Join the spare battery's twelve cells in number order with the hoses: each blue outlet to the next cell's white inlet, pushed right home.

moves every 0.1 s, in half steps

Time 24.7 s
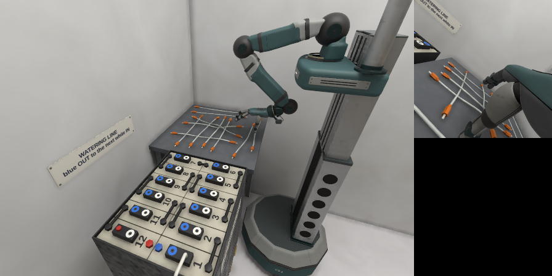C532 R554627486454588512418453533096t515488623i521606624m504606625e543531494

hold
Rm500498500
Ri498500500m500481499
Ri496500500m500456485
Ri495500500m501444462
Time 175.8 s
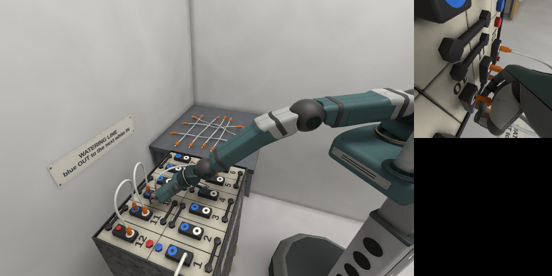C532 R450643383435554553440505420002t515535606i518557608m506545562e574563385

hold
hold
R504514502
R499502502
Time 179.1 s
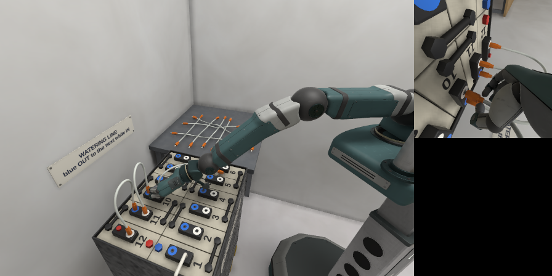C532 R452637384434555552438500422007t517531607i518562608m506543574e574554385

Rt500502500i500495500
R500500500t501503500i501495500
Rt500503500i500495500
Rt500503500i501495500
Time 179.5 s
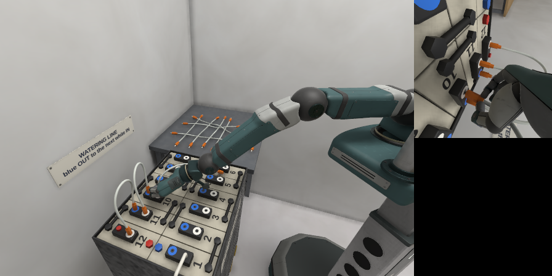C532 R452637384434555552438500422002t518533607i518557609m506543574e574554385

Rt500503497i501496497
Rt502514491i503487490m500500498
Rt503524484i505477482m500500497
Rt504526482i506475480m500500497
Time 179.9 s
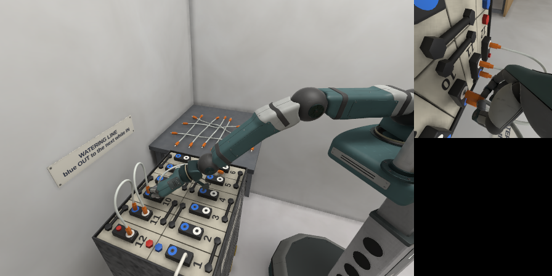C532 R451637384434554552438500422000t518536605i519556608m506544572e574554385

Rt503525484m500500497
Ri506474478m500500497
Rt503525483i507474477m500500497
Ri507473477m500500497
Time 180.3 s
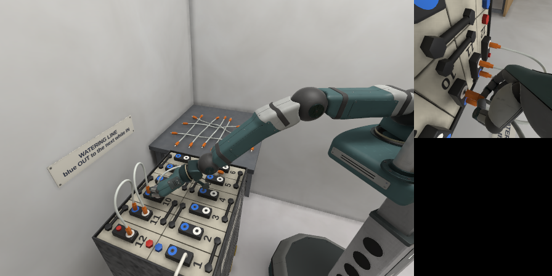C532 R451637384434554552438500422000t519538605i518557610m507544569e574554385

R498502499
R496502498i507472476m500500497
R496502498
Rm500500497
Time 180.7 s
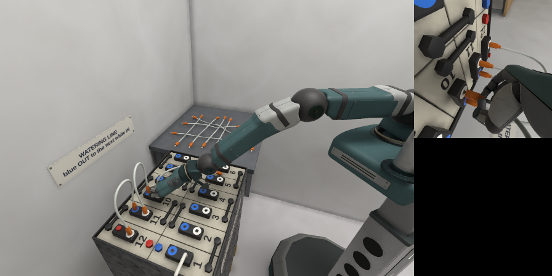C532 R451637384434555552438500422000t519538605i518557610m507544566e574554385

R500506500
R500510500m500501497
R503518499
R504524500
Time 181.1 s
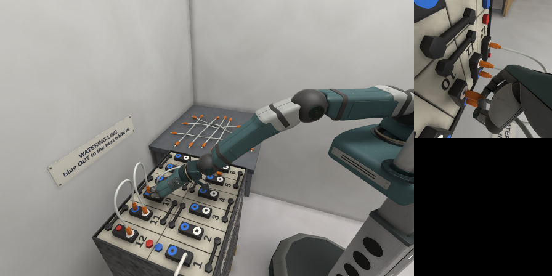C532 R451637383434554552438499422000t518538604i518557610m507545563e574555385

R504530502
R504534502
R505538503
R505540503
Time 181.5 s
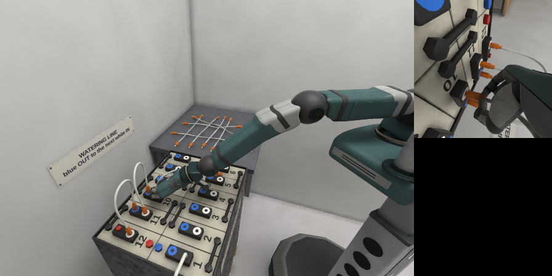C532 R451638383433553552438498422000t517539604i518557610m507545563e574556385

hold
hold
R504542505
R504546505
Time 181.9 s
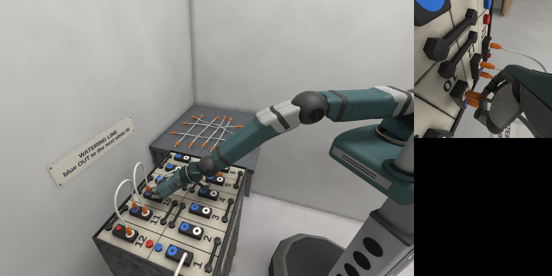C532 R451638383433553552438498422000t517539604i518557610m507545563e574557385

hold
hold
hold
R502532505
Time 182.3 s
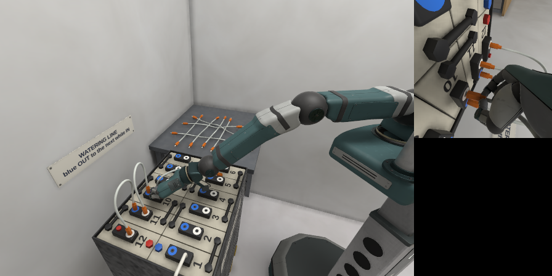C532 R451638383433554552438498422000t516539604i518557610m507545563e574557385

R497520505
R495516504
R497518505
R502526505
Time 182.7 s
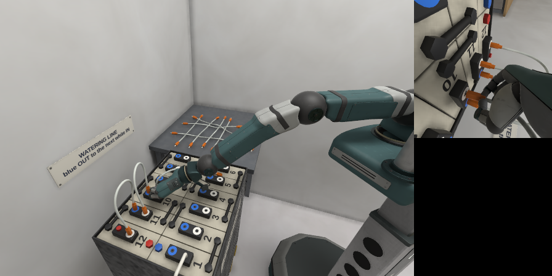C532 R451638383434554552438499422000t517539604i518557610m507545563e574557385

R503536506
R505544507
R506550506
R507546504
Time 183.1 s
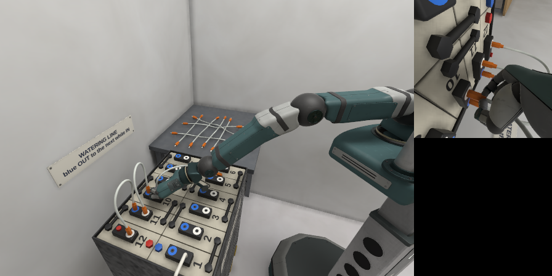C532 R451639384433553552438498422000t516539604i518557610m507545563e574559385

hold
hold
R504524502
R499504502
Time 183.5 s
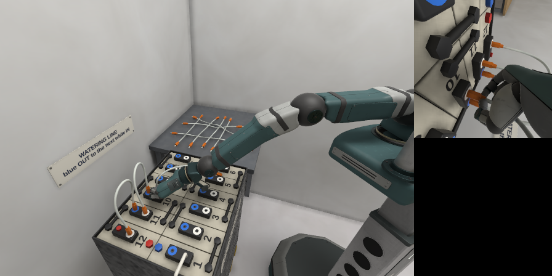C532 R451639384434554552437499422000t517539604i518557610m507545563e574558385

R497500501
hold
hold
R500500500500500500500
hold
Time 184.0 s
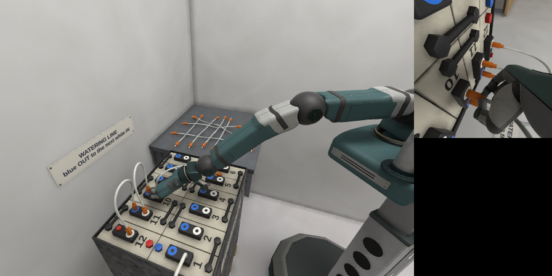C532 R450639384435555552438500422000t517538604i518557610m507545563e574557385

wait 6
Rt504524484
Rt503520487i506476480m500500501
R499502502t502508496i503490490m500499505
Rt500492501i500506496m500497508
Rt499488503i498512498m500498508
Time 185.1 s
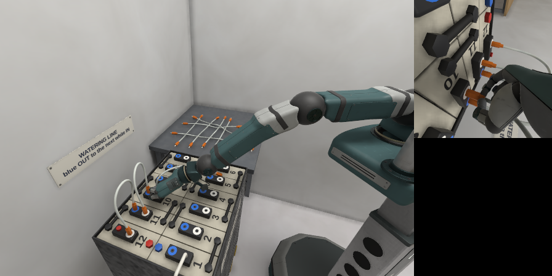C532 R450638384434555552438500422000t519538604i521558609m507544567e574557385

Rt498485504i496512498m500500507
Rt499490502m499502506
Rt499497500i499502500m499502506
Rt500501499
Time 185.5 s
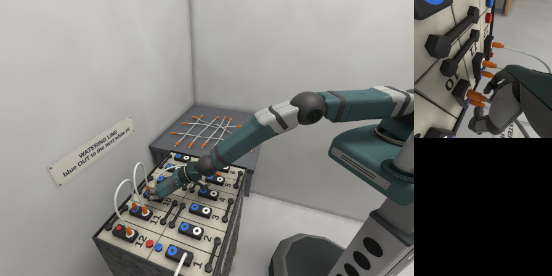C532 R451639384435555552438500422018t517524607i517570607m506543573e574557385

R511496497496502498500m500501504
R529490493491504495500
R552482492482508490500
R573478496475514487500m500500499
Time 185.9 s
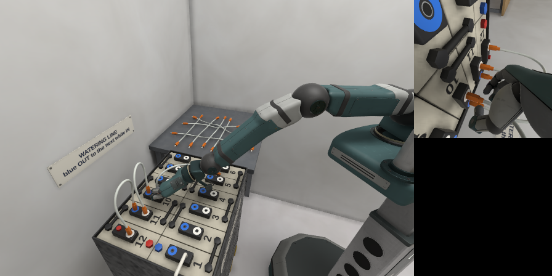C532 R456637383438560550436497424016t517526606i517569608m506544577e575548385

R582478504472518485500m500500498
R584482509470520484500
R582484513470520484500
R582486517473522483500
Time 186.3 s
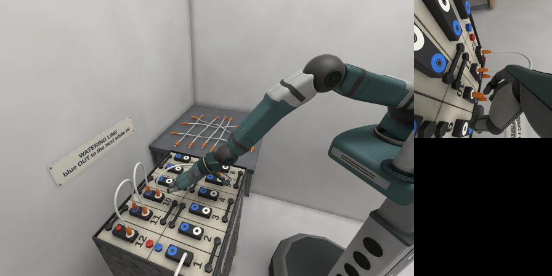C532 R473634383451575543426489434016t517526606i517569608m506544575e579530385

R580488521473522483500
R579488522472524485500
R578490524474526486500
R576490528474526486500
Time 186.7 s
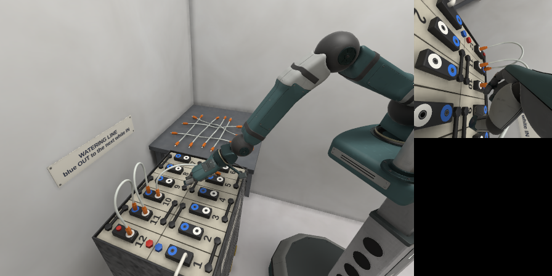C532 R490632387465587535415486450016t517526606i517569608m506544575e585518388

R573490533476526485500
R570490535477528488500
R565492540477528488500
R559494543477530488500
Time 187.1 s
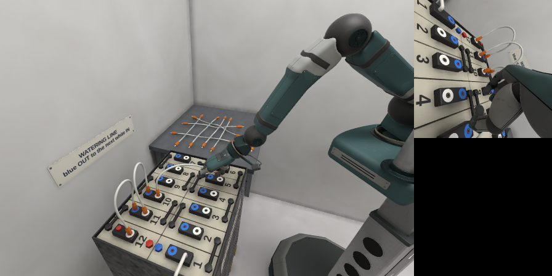C532 R505631393479595525406487469016t517526606i517569608m506544575e590509391

R548494549479530489500
R538492555481530490500
R526492562482532490500
R512494566482532490500
